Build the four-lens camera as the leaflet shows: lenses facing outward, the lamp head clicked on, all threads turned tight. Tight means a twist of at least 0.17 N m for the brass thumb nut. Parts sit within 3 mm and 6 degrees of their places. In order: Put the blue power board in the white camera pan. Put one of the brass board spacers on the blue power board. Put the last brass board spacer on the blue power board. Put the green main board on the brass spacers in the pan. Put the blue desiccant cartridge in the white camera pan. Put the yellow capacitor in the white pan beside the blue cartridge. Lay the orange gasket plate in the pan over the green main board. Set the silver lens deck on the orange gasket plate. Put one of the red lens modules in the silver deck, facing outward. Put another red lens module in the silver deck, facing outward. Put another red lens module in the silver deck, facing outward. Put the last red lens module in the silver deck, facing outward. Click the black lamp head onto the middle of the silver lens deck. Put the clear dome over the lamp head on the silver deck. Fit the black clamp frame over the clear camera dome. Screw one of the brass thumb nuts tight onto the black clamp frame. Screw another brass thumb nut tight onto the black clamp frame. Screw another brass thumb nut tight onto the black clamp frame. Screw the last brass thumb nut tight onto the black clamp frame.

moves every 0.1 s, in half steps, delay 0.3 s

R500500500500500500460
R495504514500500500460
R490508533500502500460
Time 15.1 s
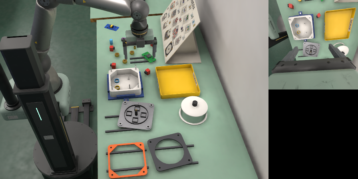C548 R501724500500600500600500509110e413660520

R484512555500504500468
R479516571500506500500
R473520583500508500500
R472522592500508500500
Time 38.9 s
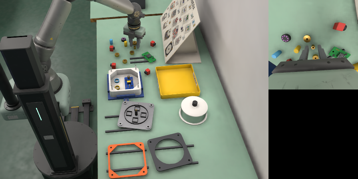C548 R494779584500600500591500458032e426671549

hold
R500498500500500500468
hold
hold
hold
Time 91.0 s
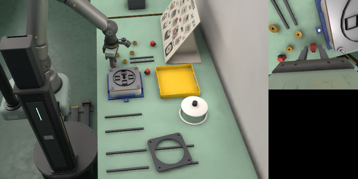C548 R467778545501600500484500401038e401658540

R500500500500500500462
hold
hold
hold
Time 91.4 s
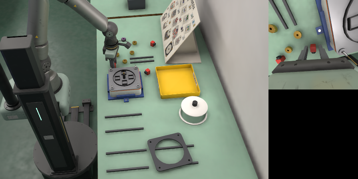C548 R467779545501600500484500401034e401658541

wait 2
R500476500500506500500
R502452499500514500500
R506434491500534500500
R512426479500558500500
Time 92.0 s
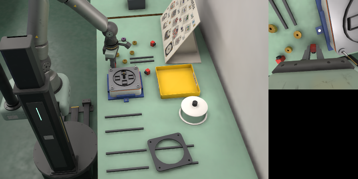C548 R467779545501600500484500401019e401658541

R517428467501572502500
R525436456501580502500
R530448447500584500500
R531458439500582500500
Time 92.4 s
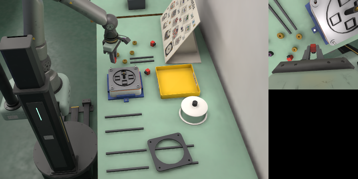C548 R468763542501600500452501412019e393655530

R538468431498580501500
R539482428498574501500e535510539
R529514448500552500500
R517542472499528498500
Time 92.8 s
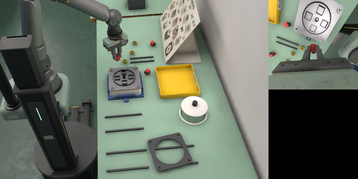C548 R474753531501600501413501450019e393655528

R507546490499512498500
R500536497
R499520498
R500508500
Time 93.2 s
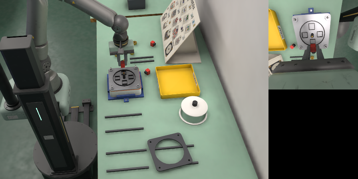C548 R481755520500600500401500489019e401657537

hold
hold
hold
R500504503
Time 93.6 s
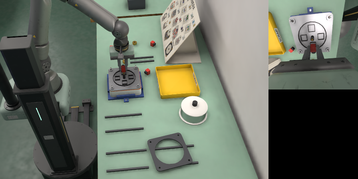C548 R481761520501600500400501490019e404658539

R501510504501498502500
R501512502
R500510500
R500512500
R500516500
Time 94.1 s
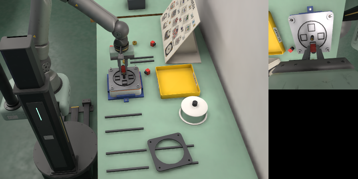C548 R481762520500600500401500490019e404659540

hold
hold
R500500500
hold
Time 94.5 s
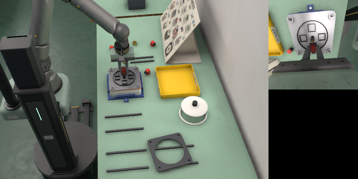C548 R481765520500600500401500489019e406659541

R500500500500500500510
R500500500500500500508
hold
hold
hold
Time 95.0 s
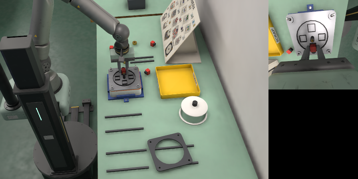C548 R481765520500600500401500489029e406660541

hold
R500480500
R500458503500498500500
R493446520500486500500
R487448542500474500511
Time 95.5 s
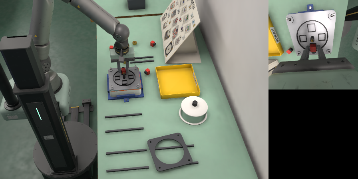C548 R481764520500600500401500489027e406660541

R479462568500460500500
R475482586500450500500
R470496596500442500500
R470504596500436500500
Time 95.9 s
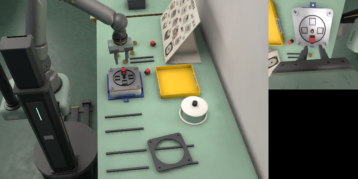C548 R479753527500600500403500476038e399656536

R472508596500434500500
R471510597500432500500
R470514596500434500500
R471518595501438502500
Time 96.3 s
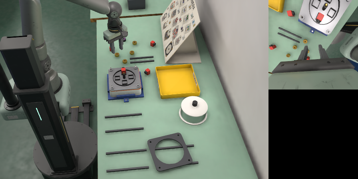C548 R472753548500600500424500435038e392655531

R473526590501444502500
R475534579500452500500
R482542559500462500500
R489546538500474500500
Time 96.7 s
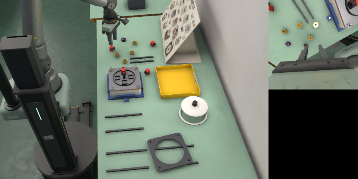C548 R465756569500600500464500407038e392655536

R496540518502486499500
R498530504
R500516500
R500506500
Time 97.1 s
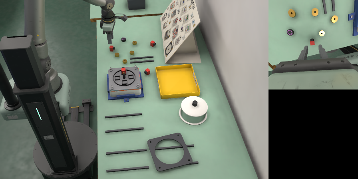C548 R462766580500600499489499401038e394658545

hold
hold
hold
R500516500
R501532502
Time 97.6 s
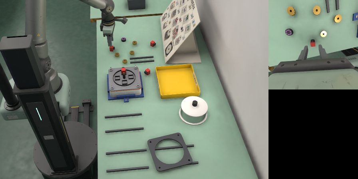C548 R462769580500600500490500400038e395658548

R500538503500502503500
R498536501
R500528500
R500520500
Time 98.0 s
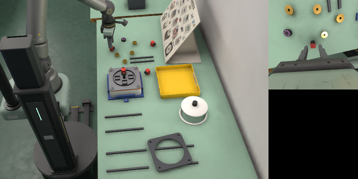C548 R462773581500600500490500401038e396659550

hold
hold
R500500500500500500462
hold
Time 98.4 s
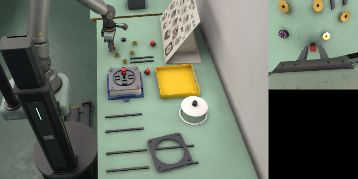C548 R461779581499600500489500401038e398661554

hold
hold
hold
hold
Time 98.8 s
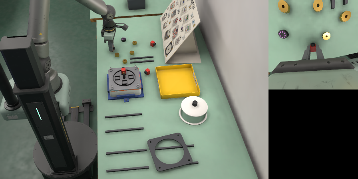C548 R461779581499600500489500401019e398661554

R500478497
R502456493
R509444476500498500500
R519442456500496500500
R528446434500494500500
R534454419500492500500
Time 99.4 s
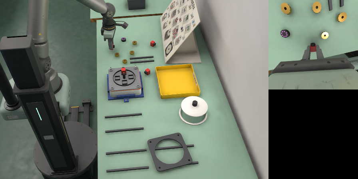C548 R462774580499600500489500401019e397660551

R538464411500492500500
R537470407500492500500
R537474407498492501500
R538474408498490501500
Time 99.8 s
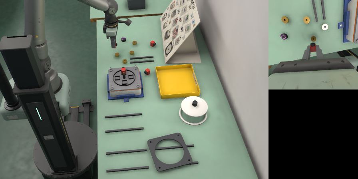C548 R468762567500600500494500400019e395657540

R538474408499490498500
R537476407499492498500
R537476407500492500500
R538478408500492500500
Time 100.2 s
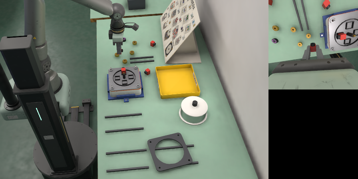C548 R476756546499600500501500400019e397656536

R537486409500494500500
R533502417498496501500
R522528446497496500500
R511548474499498498500
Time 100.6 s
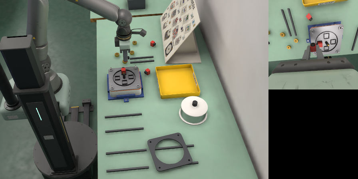C548 R485751526499600501507501400019e402657534

R502546493
R500534500
R498518501
hold
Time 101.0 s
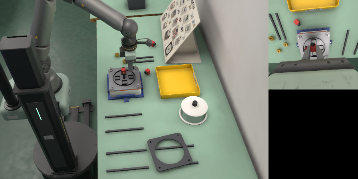C548 R490756513499600500510500400019e411660536

hold
R500500500
hold
hold
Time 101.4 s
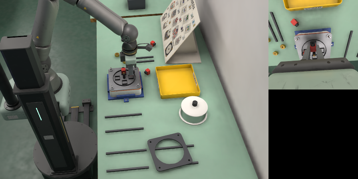C548 R490761513499600500510500400019e413661537

R500504500
R499510498
R499512498
R500510500
R500514500
R500516500
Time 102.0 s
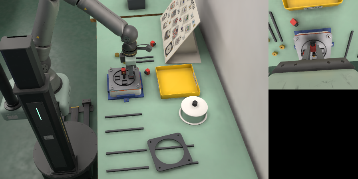C548 R490762513499600500510500400019e414661538

R500510500
hold
hold
R498502501500500500510
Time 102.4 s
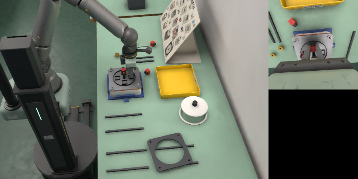C548 R490765513499600500510500400019e415662538

R498502501500500500508
hold
hold
hold
hold
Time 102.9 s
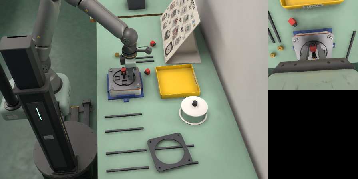C548 R490765513499600500510500400027e415662538

R502480499
R504460502500498500500
R516454515500488500500
R534462532500476500500
R552484549501462502500
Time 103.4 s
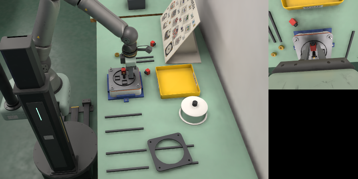C548 R490762513499600500510500400027e415662538

R563504557500452500511
R566520558502450499500
R557530552502454499500
R542540539502462499500
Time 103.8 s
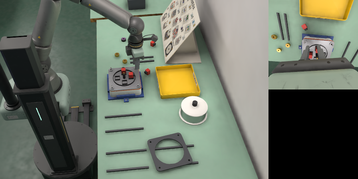C548 R499756521499600500532500405032e416662539

R528544527500472500500
R515538514499482498500
R506530505500490497500
R500514500502496499500
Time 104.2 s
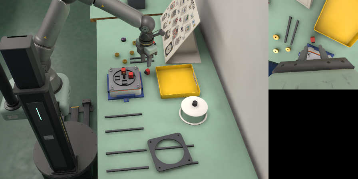C548 R509763531499600500560501420038e427669544

R500506500
hold
hold
hold
